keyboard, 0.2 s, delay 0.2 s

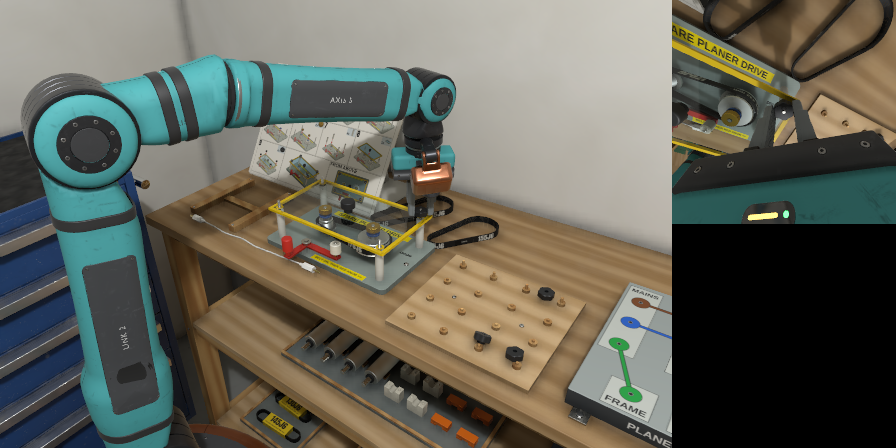R 142 510 902, 0 100 0, 100 0 0, 25. Camera 612, -2 51 86, 100 5 0

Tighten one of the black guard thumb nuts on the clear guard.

> e5 x25
